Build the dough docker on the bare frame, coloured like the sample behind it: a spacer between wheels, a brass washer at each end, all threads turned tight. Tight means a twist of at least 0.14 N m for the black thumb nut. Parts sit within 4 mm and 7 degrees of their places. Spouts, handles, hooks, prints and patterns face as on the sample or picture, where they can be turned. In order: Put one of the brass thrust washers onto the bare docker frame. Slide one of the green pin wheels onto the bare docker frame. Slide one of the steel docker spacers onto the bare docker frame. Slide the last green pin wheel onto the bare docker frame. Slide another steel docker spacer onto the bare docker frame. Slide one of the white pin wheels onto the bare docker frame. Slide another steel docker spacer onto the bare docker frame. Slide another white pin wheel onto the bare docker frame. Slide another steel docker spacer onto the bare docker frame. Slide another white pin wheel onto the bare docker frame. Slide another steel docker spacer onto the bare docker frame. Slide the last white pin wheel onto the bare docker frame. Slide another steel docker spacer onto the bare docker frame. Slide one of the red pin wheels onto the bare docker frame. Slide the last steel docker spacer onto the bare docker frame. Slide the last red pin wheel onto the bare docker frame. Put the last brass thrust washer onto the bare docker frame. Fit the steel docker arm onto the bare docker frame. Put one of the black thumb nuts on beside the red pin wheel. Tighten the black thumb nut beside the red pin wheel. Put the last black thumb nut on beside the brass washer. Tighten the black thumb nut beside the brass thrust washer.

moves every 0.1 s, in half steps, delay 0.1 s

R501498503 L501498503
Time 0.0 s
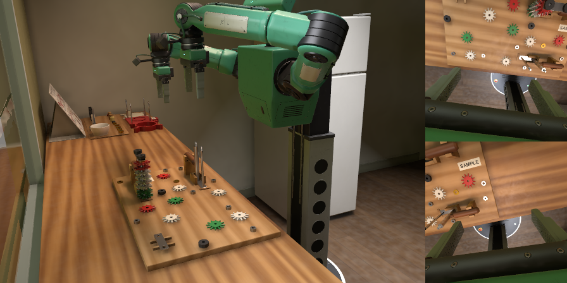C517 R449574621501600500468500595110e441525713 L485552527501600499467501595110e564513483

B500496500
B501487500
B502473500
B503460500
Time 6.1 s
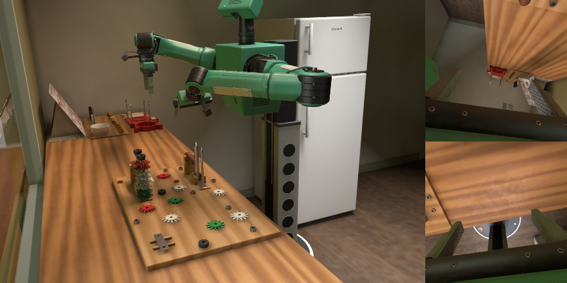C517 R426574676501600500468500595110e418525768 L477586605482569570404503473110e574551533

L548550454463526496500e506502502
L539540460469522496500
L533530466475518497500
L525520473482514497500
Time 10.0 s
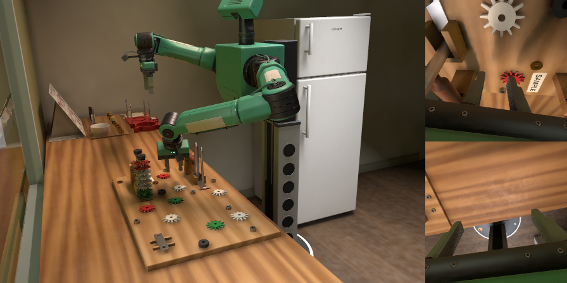C517 R426574676501600500468500595110e418525768 L458631582489589544403500477036e549559531

L487490501500460500500
L488492502498460499500
L488492502498460499500
L488494502499460502500
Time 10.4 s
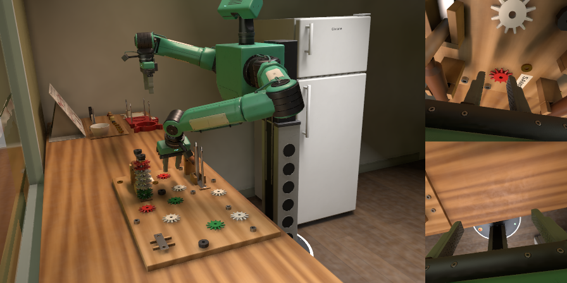C517 R426574676501600500468500595110e418526768 L455629582477589539413500450036e552558531

L489496500499462502500
L490498498500462500500
L489498500498460499500
L489498500498460499500
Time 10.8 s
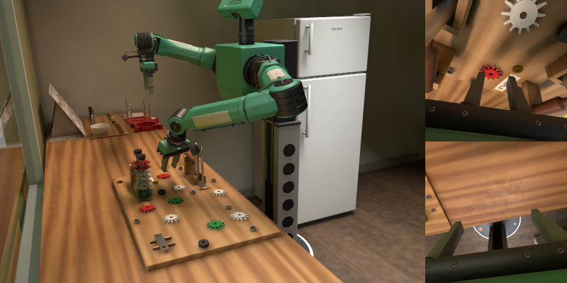C517 R426574676501600500468500595110e418526768 L452629581467589532431500428036e554558531

L489498500499460502500
L490498498499460502500
L490498498500460500500
L490498498498462499500e486498499
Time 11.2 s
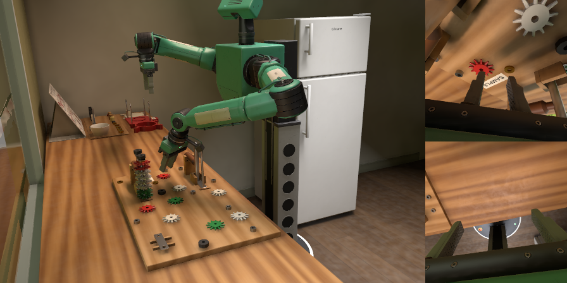C517 R426574676501600500468500595110e418526768 L450629581459589521454500411036e554558531

L490500498498462499500e481496499
L490500498499460502500
L492500499499460502500
L493500497500460500500
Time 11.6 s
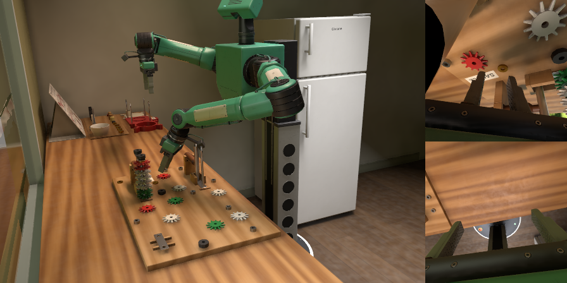C517 R426574676501600500468500595110e418525768 L448630580455589509480500402036e551558531

L493500497500460500500
L492502499500460500500
L492502499497460501500
L494502500497460501500
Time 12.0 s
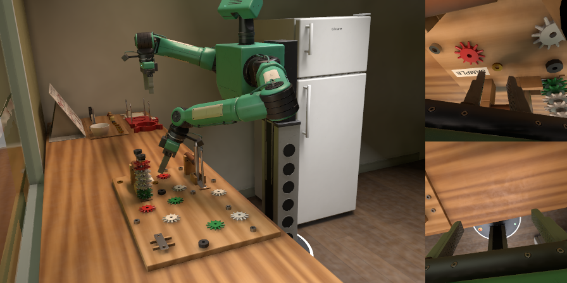C517 R426574676501600500468500595110e418525768 L446630579454589496508500400036e546560531

L494502498500460500500
L494502498500462500500
L494502498500462500500e459504505
L494502500498460499500
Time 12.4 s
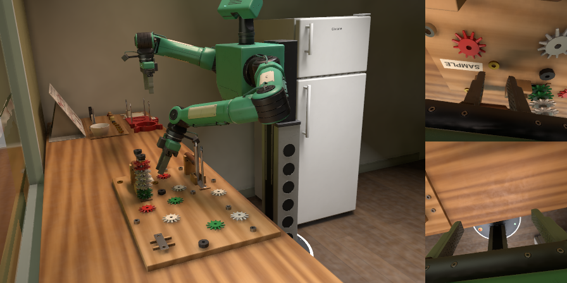C517 R426574676501600500468500595110e418525768 L444632578457589484535501406036e540562532

L494500498497460501500
L496502500499462502500
L496502499500464500500
L498502499500468500500
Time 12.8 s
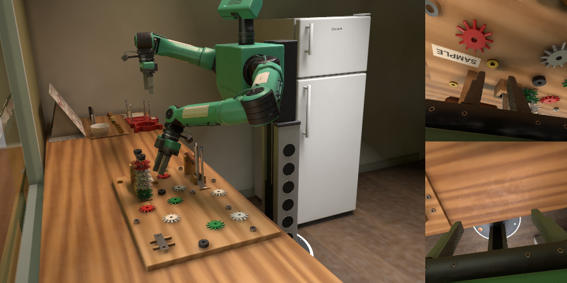C517 R426574676501600500468500595110e418525768 L443632578463589473560500420036e532565534

L497500501500476500500
hold
L501498503
hold
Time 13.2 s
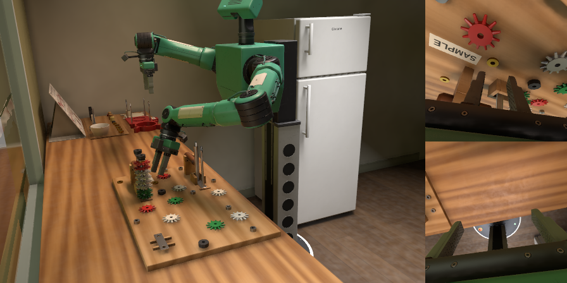C517 R426574676501600500468500595110e418525768 L442633577466589469568501427036e529566534

hold
L493512502
L485524500498500499500
L485530500
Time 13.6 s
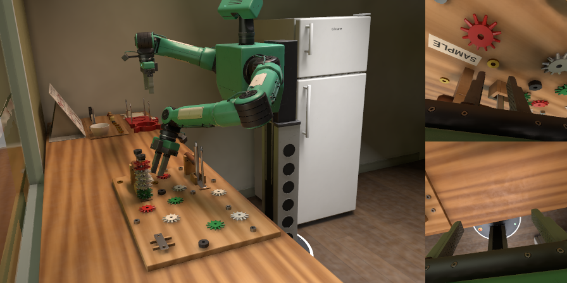C517 R426574676501600500468500595110e418526768 L441635577467589469568500427036e528567535

L489526500
L496524500
L497520501
L501512503
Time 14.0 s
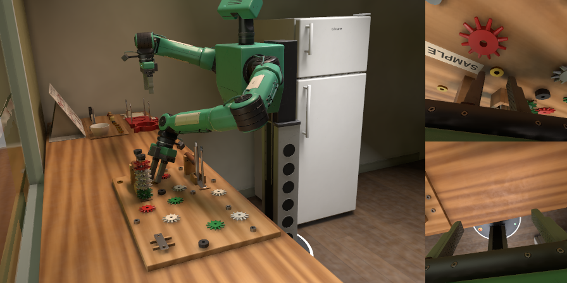C517 R426574676501600500468500595110e418525768 L439641577467589469568500427036e526570536

hold
hold
L502498501500500500465
hold
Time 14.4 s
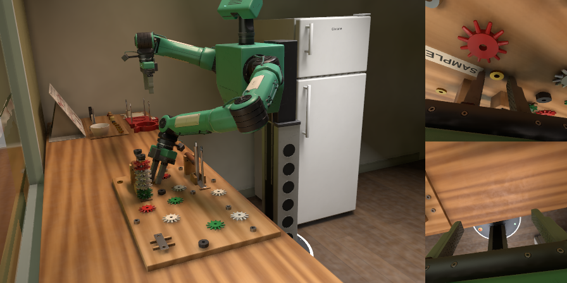C517 R426574676501600500468500595110e418525768 L439641577467589469568500427030e526570536

hold
hold
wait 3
L504476501500504500500
L509452499500510500500e516474491
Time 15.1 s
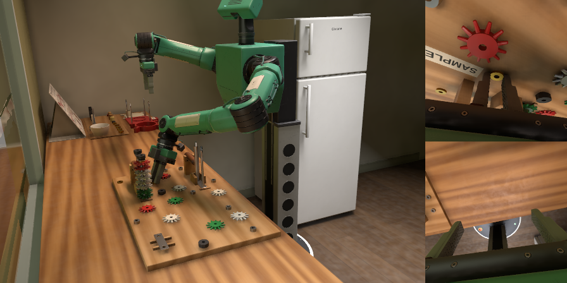C517 R426574676501600500468500595110e418526768 L439641577467589469568500427019e526569536

L519440497500522500500e536462486
L526444493500532500500
L531448493500538500500
L531452493502538501500
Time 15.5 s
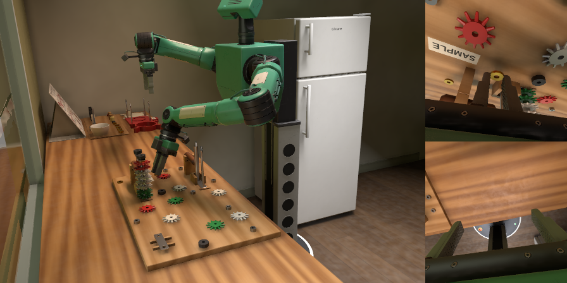C517 R426574676501600500468500595110e418525768 L443630576461589475554500416019e537562532

L531454493503538499500
L531456493501538498500
L533456493500540500500
L533456493500540500500
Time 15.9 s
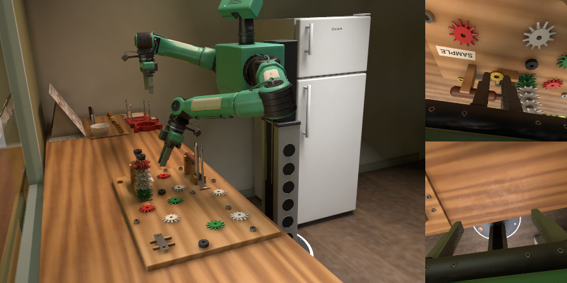C517 R426574676501600500468500595110e418525768 L449621574456589487529500404019e552557531

L533458492500538500500
L533460493500538500500
L535462494500540500500
L535464494501540498500
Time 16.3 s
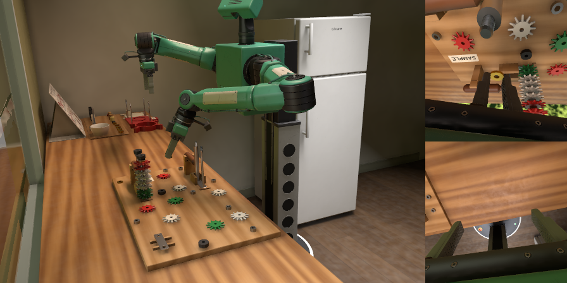C517 R426574676501600500468500595110e417525768 L456612572454589499501500400019e566554532

L535464494501538498500
L533466493500538500500
L535468494502540501500
L535470494502540501500
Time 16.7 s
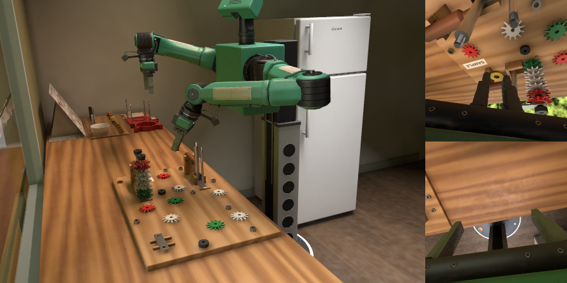C517 R426574676501600500468500595110e417525768 L463605570456589512474500404019e576552533

L535472494500540500500
L535474494500540500500
L537476493501538498500
L537480493501538498500
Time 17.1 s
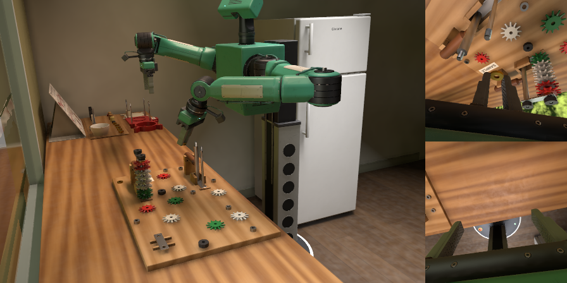C517 R426574676501600500468500595110e417525768 L470600568460589524448500415019e583552535

L537484493500540500500
L536486495500540500500
L537490493500538500500
L537492493500538500500
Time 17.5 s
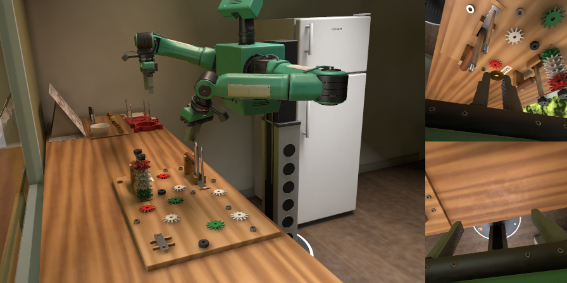C517 R426574676501600500468500595110e417525768 L477597566469589533426500432019e587551537

L537496493500538500500
L535500492501538498500
L531502493501532498500e501506498
L523502496500522500500e501506498
